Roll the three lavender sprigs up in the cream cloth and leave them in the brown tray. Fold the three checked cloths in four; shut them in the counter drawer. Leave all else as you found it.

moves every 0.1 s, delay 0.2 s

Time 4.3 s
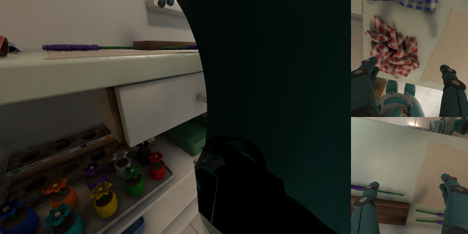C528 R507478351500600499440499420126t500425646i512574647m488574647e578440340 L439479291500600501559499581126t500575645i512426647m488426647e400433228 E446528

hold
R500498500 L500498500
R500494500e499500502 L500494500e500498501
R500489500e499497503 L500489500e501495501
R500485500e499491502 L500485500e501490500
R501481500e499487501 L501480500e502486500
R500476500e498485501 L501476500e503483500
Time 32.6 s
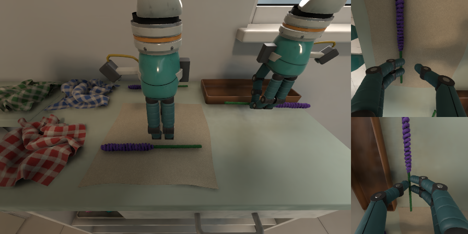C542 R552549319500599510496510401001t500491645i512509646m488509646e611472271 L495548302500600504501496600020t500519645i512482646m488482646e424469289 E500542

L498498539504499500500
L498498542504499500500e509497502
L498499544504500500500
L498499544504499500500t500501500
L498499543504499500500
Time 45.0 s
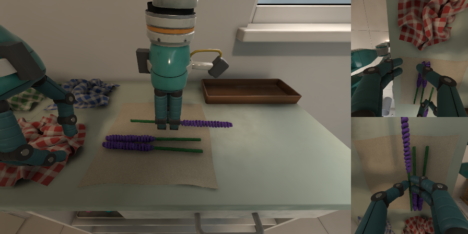C542 R495548301495600503499503400001t500491645i512509646m488509646e572479288 L455540284500600501501499600029t500523646i512478647m488477647e386457269 E500542

R479505495499500501500 L500500500
R482505496499500502500
R486504497
R490503498
R495502499
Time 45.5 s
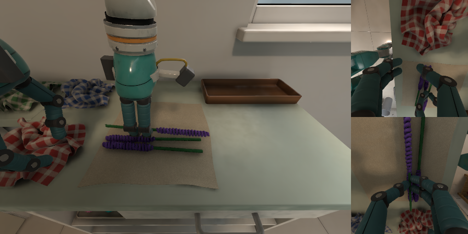C542 R483550298492600500499500400000t500492645i512510646m488509646e562482288 L452540283500600500501500600030t500524646i512477647m488477647e384456267 E500542

hold
hold
R500502499
R500504498500501500500
R499505497500502499500
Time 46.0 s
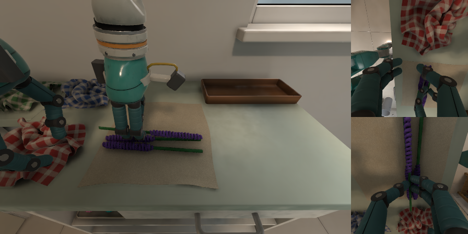C542 R480551297491600500499500400000t500492645i512510646m488509646e559483288 L452540283500600501501499600030t500524646i512477647m488477647e384456267 E500542

R499506497501503499500
R500505498
R500504498500502499500
R500502499t500504498i500496499
R500501499500500500500
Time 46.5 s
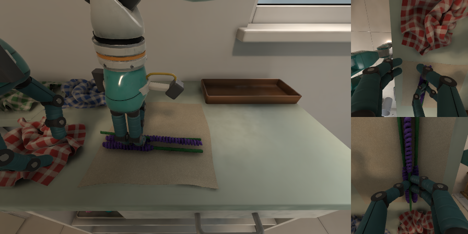C542 R480553296493600501495501400000t500492645i512510646m488509646e559485288 L452540283500600500501500600030t500524646i512477647m488477647e384456267 E500542

hold
hold
Rt500504498i500497499m500498499
Rt500501500i500499500m500499500
Rt500499500i500501500m500501500
Rt500498500i500502500m500502500
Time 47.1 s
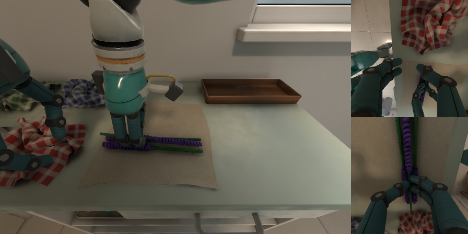C542 R480554296493600501495501400001t500492645i512509646m488509646e558485288 L452540283500600500501500600030t500524646i512477647m488477647e384456267 E500542

Rt500497500i500504500m500504500
Rt500496500i500505500m500505500
Rt500495500i500505500
Rt500495500i500504500m500503500
Ri500504500
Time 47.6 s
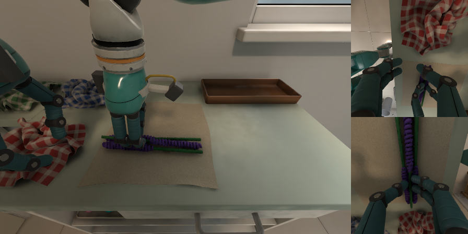C542 R480554296493600501495501400007t500488645i512512647m488513646e558485288 L452540283500600500501500600030t500524646i512477647m488477647e384456267 E500542

hold
hold
hold
hold
R501496500t500499500i500503501m500502500
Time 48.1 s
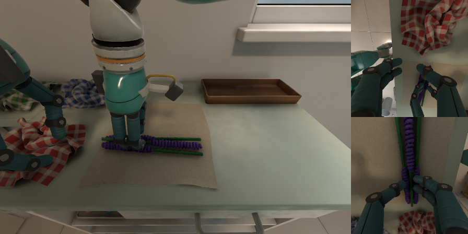C542 R480554296493600501495501400015t500483645i512516646m488515646e558485288 L452540283500600500501500600030t500524646i512477647m488477647e384456267 E500542

R501491499t500498500i500504501m500503500
R502487499i500502500
R503487498t500497500i500501500m500502500
R504489498e504490502
R504492497m500501500
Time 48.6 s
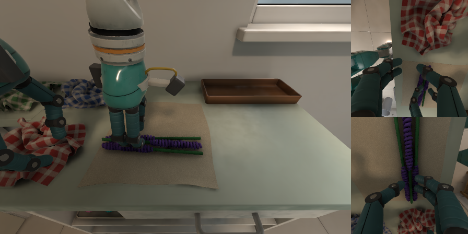C542 R481550295493600501494501400019t500482645i512519647m488518646e559483288 L452540283500600500501500600030t500524646i512477647m488477647e384456267 E500542

R506496496
R508500495 Li500501500m500501500
R510501494500500499500 L503501500
R512501492 L506502500
R514501490499499499500 L509505499
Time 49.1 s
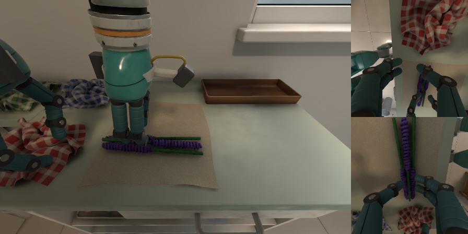C542 R484547293493600501495501400022t500480645i512519647m488519646e563480289 L452540283500600500501500600030t500524646i512477647m488477647e384456267 E500542

R516502489499499498500 L513507499t500499500i500501500m500501500
R518502488500499498500 L516508499
R518502489500499498500 L518508499t500498499m500502499
R517502489499499498500 L519509498t500499500m500501500
R517503489499499498500t500499500i500501500m500501500 L519510498t500498500i500501500m500501500
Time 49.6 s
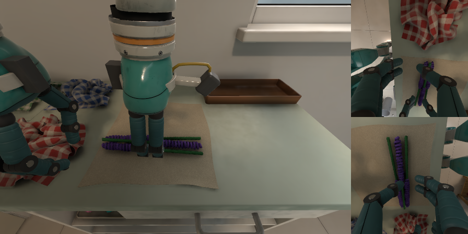C542 R492548288496600501496501400022t500480645i512519647m488519646e569481288 L458543282500600500501500600028t500523646i512478647m488478647e388460272 E500542

R516503489499499498500 L519510498t500499500
R514502490500499498500 L518509498m500501500
R512502492500499499500 L515507499i500501500e516505510
R510502494499499499500 L511505499
R506501496 L506503499
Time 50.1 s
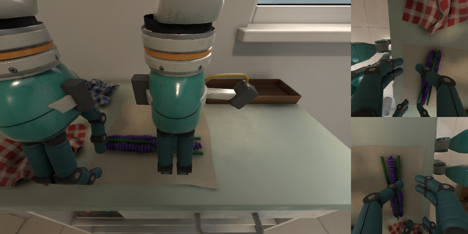C542 R501549282499600500498500400024t500479645i512520647m488520646e576481287 L469548281500600500501500600025t500521646i512479647m488479647e398466279 E500542

hold
L500500500
hold
Rt500499500i500501500m500502500 Lt500501500i500499500m500499500
R499503500 L501503501499500501500
R499507501t500497500i500503500m500503500 L501507503t500503500i500498500m500498500
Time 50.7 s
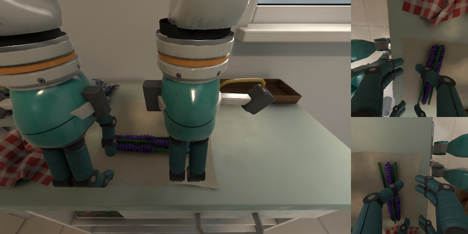C542 R504549280500600499499499400024t500479645i512520647m488520646e578481287 L472549281500600500501500600024t500521645i512480647m488480647e401466281 E500542

R499511501499500500500i500502500 L501510504499500500500t500502500i500498500
R499512501498500500500t500497500i500503500m500502500 L502510505498500500500t500503500i500497500m500497500
R499511501 L502510504
R500509501499500500500m500501500 L501509503
R500507500 L500507501
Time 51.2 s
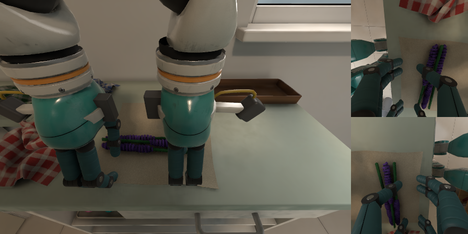C542 R503553281500600498499498400029t500476645i512523647m488523647e577483286 L472553283500600498501502600029t500524646i512478647m488478647e402469281 E500542

R500506500 L500505500
R500504500 L501504500
R500503500 L501503500
L500502500
hold
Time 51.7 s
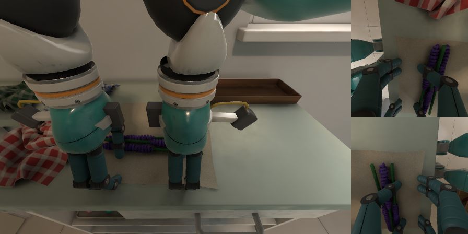C542 R503557281500600497499497400032t500475645i512524647m488524647e577485286 L473557283499600498501502600032t500525646i512476647m488476647e403472282 E500542

hold
hold
R500501500 L500501500
R500502500
R500503500 L500502500
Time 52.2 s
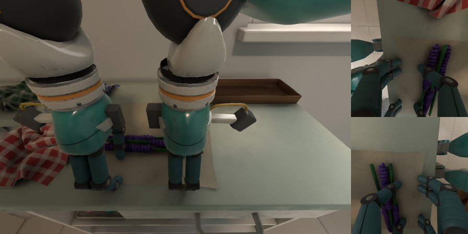C542 R503558281500600497499497400032t500475645i512524647m488524647e577486286 L473557283499600498501502600032t500525646i512476647m488476647e403472282 E500542

R500502500 L500502500
R500501500 L500502500
hold
hold
R500501500
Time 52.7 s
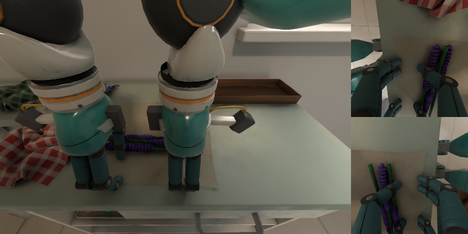C542 R503559281500600497499497400032t500475645i512524647m488524647e577486286 L473558283500600498501502600031t500524645i512476647m488476647e403472282 E500542

Ri500499500 L500501500i500501500m500501500
Rt500505499i500495499m500496499 Lt500495499i500504499m500505499
Rt500510497i500491497m500491497 Lt500491498i500508498m500508498
Rt500515495i500488496m500488496 Lt500488496i500510497m500510497
R500500501t500513496i500489497m500489497 Lt500488496i500510497m500510497
Rm500493499 Lt500505502i500497501m500497501
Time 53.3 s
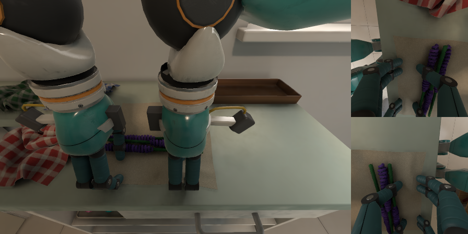C542 R503559281500600497499497400025t500479644i512520646m488521646e577486286 L473558284500600498501502600025t500521644i512479646m488479646e403472282 E500542

Rt500491504i500506503m500507503 L500500501t500507503i500495502m500495502
R500500502t500490505m500507504 L500500502t500507504i500495503m500495503
Rt500492504i500506503m500506503 L500500502t500501501i500500501m500500501
R500500502t500501500i500499500m500499500 L500500502t500498500i500502500m500502500
R500500502t500508498i500493498m500493498 L500500502t500491497i500508497m500508497
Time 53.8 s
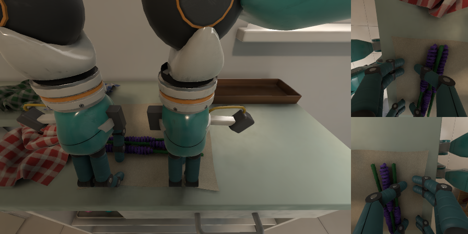C542 R503559281500600497499497400015t500484644i512516645m488516645e577486286 L473558284499600498501502600020t500518644i512481646m488481646e404472282 E500542

R500500503t500513495i500489496m500489496 L500500503t500485495i500512496m500512496
R500500503t500513495i500489496m500489496 L500500503t500487495i500511496m500511496
R500500502t500510496i500491497m500491497 L500500502t500491497i500508498m500508498
R500500502t500494504i500504503m500504503 L500500502t500507504i500496503m500496503
R500500502t500492504m500506503 L500500502t500508504m500494503
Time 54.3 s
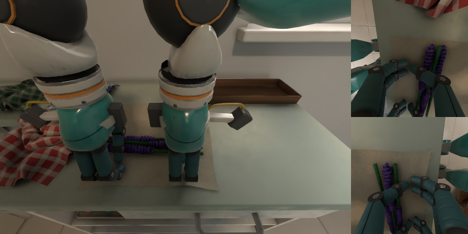C542 R503559282500600497499497400000t500493641i512508643m488509643e577486286 L473558285499600498501502600000t500506641i512491643m488491643e404472282 E500542

R500500502t500498502i500502501m500502501 L500500502t500502502i500498501m500499501
Rt500496502i500503501m500503501 Lt500504502i500498501m500498501
R500500501t500503499i500497499m500497499 L500500501t500497499i500503499m500503499
Rt500499502i500500502m500500502 Lt500501502i500500501m500500501
R500501501t500502501i500498501m500498501 L500500501t500498501i500502501m500502501
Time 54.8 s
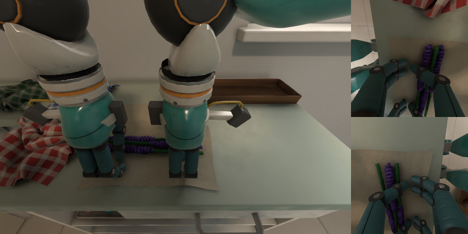C542 R503559283500600497499497400002t500491643i512510645m488510645e577486286 L473558286499600498501502600003t500509643i512489645m488490645e404472282 E500542

Rt500501502i500498502m500498502 Lt500499502i500502502
Rt500503501i500496500m500496500 Lt500497501i500503501m500503501
Rt500503501i500495500m500495500 Lt500496500i500505500m500504500
Rt500504500i500495500m500495500 L500501500t500495500i500506499m500505500
Rt500505500i500495500m500495500 Lt500495500i500506500m500505500
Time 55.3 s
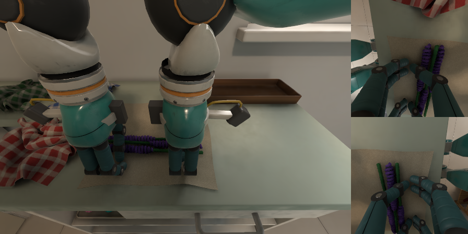C542 R503559284500600497499497400000t500492645i512508647m488508647e577486286 L473558286499600498501502600000t500508645i512491647m488491646e404472282 E500542

Rt500505500i500495500m500495500 Lt500496500i500505500m500505500
Rt500503499i500497499m500497499 Li500505500m500505500
Rt500510495i500492496m500491496 Lt500494497i500506497m500506497
Rt500516491i500487493m500486493 Lt500487494i500510495m500510495
Rt500517491i500486493m500486493 Lt500482490i500514492m500514492
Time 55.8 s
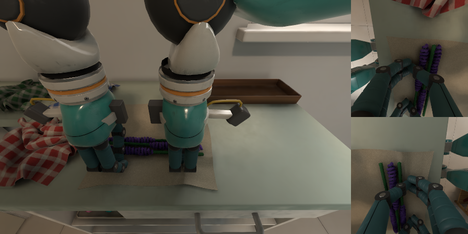C542 R503558284500600497499497400000t500496646i512504647m488504648e577486286 L473557286500600498501502600000t500504646i512496648m488495647e404472282 E500542

Lm500513494
hold
Lt500485492
Li500512494
hold
hold
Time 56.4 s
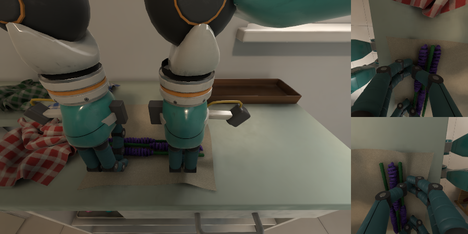C542 R503559284500600497499497400000t500498645i512502646m488502646e577486286 L473558286499600498501502600000t500501645i512498646m488498646e404472282 E500542

R500498501 L500498501
R500495502 L500495502
R500492503 L500493503
R500491503 L500491503
R500490503 L500491503
R500490503t500497501i500502500m500502500 L500491503t500504501i500498500m500498500
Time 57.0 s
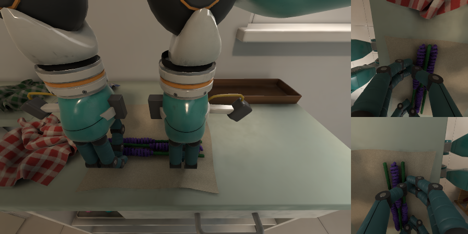C542 R503556285500600497499497400000t500498645i512502646m488502646e577485286 L473555287499600498501502600000t500501645i512498646m488498646e403471282 E500542

R500492502 L500493503
R500495502 L500494502
R500497501t500501499i500498499m500498499 Lt500500499i500501499m500501499
Ri500498500m500499500
L500500500
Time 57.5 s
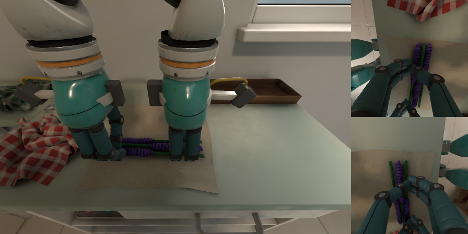C542 R503552286500600497499497400000t500496645i512504647m488504646e577482286 L473551288500600498501502600000t500504645i512496646m488496646e403468282 E500542

Lt500498500i500502500m500502500
Rt500501500i500499499
Rt500500501
Rt500500501 Lt500501500i500501500m500500499
Rt500500499 Li500499500m500499500
Rt500499500i500499500m500500499
Lt500499500i500501499m500501500
Rt500501500m500499500
Rm500499500
Ri500499499
R500501499t500500499 Lt500500499i500500499m500500499
R500502498t500497500i500502500m500502500 L500501498t500503500i500498500m500498500
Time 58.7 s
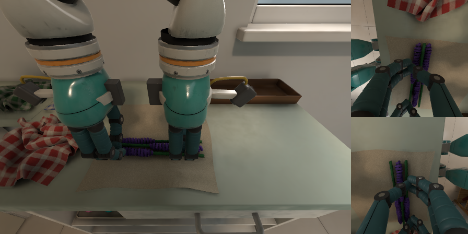C542 R503552286500600497499497400000t500496645i512504647m488504647e577482287 L473551288499600498501502600000t500504645i512496647m488496647e403468282 E500542

R500502496501500500500t500494500i500506500m500506500 L500502496t500507500i500494500m500494500
R500502494t500491500i500509500m500509500 L500503495501500499500t500510500i500491500m500491500
R500503494501500500500i500507500 L500503494t500507500i500493500
R500504493501500500500t500492500i500507500m500508500 L500504494501500500500t500507500i500492500m500492500e501499500
R500504493501500500500t500494500i500506500m500506500 L500504494t500506500i500494500m500494500
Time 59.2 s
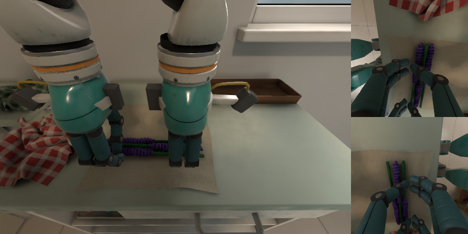C542 R503553284500600498499498400003t500489645i512510646m488509646e577482286 L473552287500600499501501600004t500511645i512490646m488491646e403469282 E500542

R500504493501500500500t500494500i500506500m500506500 L500504494501500500500t500506500i500494500m500494500
R499505494501500500500t500494500i500507500m500506500 L500504494501500500500t500507500i500493500m500493500
R499504495m500505500 L500504495
R500504496501500500500t500495500i500506500m500506500 L500504496t500506500i500494500m500494500
R501504497 L500504497
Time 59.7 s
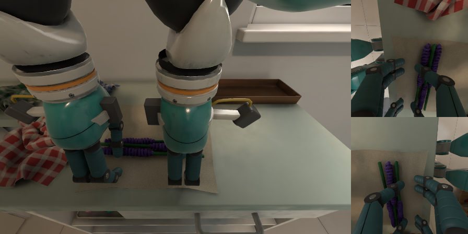C542 R503555280500600500499500400021t500480645i512518646m488518646e577484286 L473554284500600500501500600022t500520645i512481646m488481646e403470281 E500542

R500504498 L500504498501500500500
R500503499 L500504499
R500503500 L500503500
R500503500 L500502500
R500502500 L500502500
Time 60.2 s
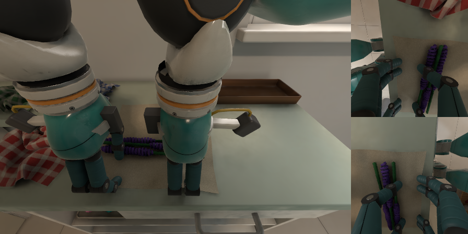C542 R503557279500600501499501400029t500476645i512523646m488523647e577486286 L473557282500600501501499600031t500525645i512477646m488477646e403471281 E500542

hold
hold
hold
R500502500 L500501500
R500503500 L500502500
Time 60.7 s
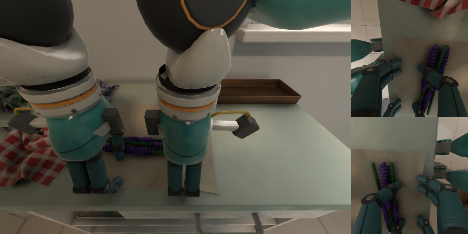C542 R503558279500600501499501400030t500476645i512523646m488523647e577486285 L473557283500600501501499600031t500525645i512477646m488477646e403472281 E500542

R500503500 L500503500
R500503500 L500503500
hold
hold
hold
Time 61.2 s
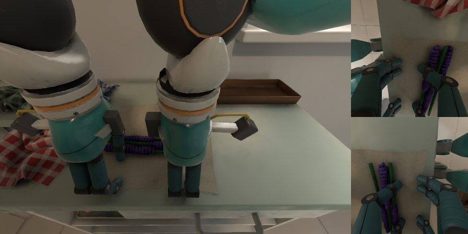C542 R503559279500600501499501400029t500476645i512523646m488523646e577487285 L473558283500600501501499600031t500525645i512477646m488477646e403473281 E500542

Rt500501500i500500501m500500501 Lt500495499i500503500m500503500
Rt500506498i500496499m500496499 Lt500489497i500508498m500507498
Rt500502500i500499500m500499500 Lt500484495i500512497m500511497
Rt500508498i500495499m500495499 Lm500510497
R500502501t500500501i500500501m500500501 Lt500494498i500505499m500506499
Rt500497501i500502501m500502501 L500500501t500512504i500492503m500492503
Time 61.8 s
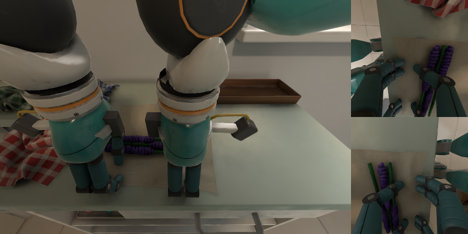C542 R503559279500600500499500400023t500480644i512520645m488520645e577487285 L473558283500600501501499600012t500513642i512485644m488484644e403473281 E500542

Rt500498501i500502501m500502501 Lt500512505i500492503m500492503
R500502501t500498501i500501501m500501501 Lt500510504m500493503
Rt500502500 Li500495502m500496502
Rt500506499i500497500m500497500 Li500495502m500496502
Rt500510497i500494499m500494499 Li500497501m500497501
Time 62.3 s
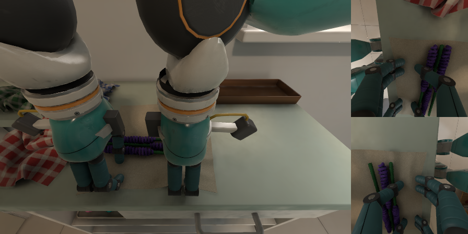C542 R503559279500600501499501400023t500480645i512520646m488519646e577487285 L473558283500600501501499600020t500519644i512483646m488482645e403473281 E500542

R501502501t500514494i500490497m500490497 L499502501t500497499i500501500m500501500
R501502502t500510496i500492498 Lt500492498i500505499m500505499
Rt500492503i500504502m500505502 Lt500490497i500507498m500507498
Ri500508504m500508504
Ri500510504 L500501501t500497500i500503500m500503500
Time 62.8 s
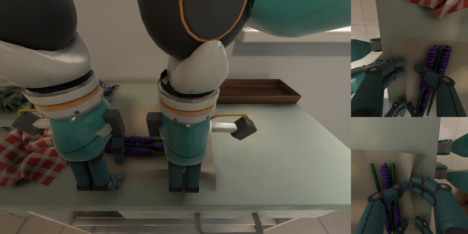C542 R503560280500600501499501400001t500493640i512511643m488511643e577487285 L473558283500600501501499600015t500516644i512484645m488484645e403473281 E500542

R500501499i500509503m500507503 Lt500502501i500500501m500500501
Rm500506502 Lt500503502i500498502m500498502
Ri500507502m500506502
R500500500m500506502
Ri500506502 Li500499501m500499501
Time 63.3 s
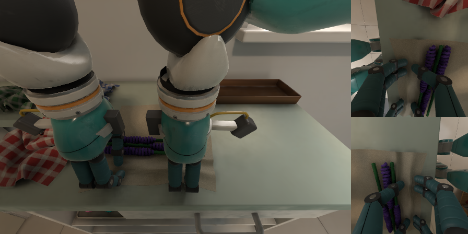C542 R503559280500600501499501400019t500481645i512518646m488517646e577486285 L473558283500600501501499600008t500513644i512488645m488488645e403473281 E500542

Rm500505501
Ri500503501
Ri500502501m500503500
Ri500501500m500501500 L500501500
R500502500t500501500i500499500m500499500 L500500500
R500503500t500506498i500494498m500493498 L501498500t500501501i500498501m500498501
R501504501501500500500t500504500i500493499m500494499 L501497500t500504501i500496501m500496501
Rm500494500 Lt500505501i500496501m500496501
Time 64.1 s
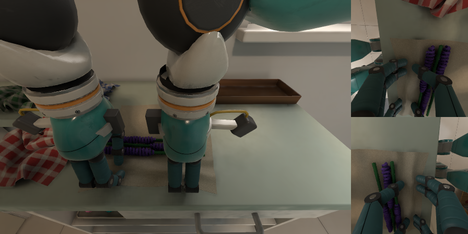C542 R503559280500600501499501400023t500481645i512521647m488521647e577486285 L473558283500600501501499600009t500514644i512488646m488488646e403472281 E500542

Rt500505498i500496499m500496499 L500499500
Rt500500501i500501501m500501501 Li500498500m500498500
Rt500504499i500498500m500498500
Rt500509496i500493498m500494498 Li500499500m500499500
Rt500518491i500487495m500487495 Lt500502500i500497500m500497500
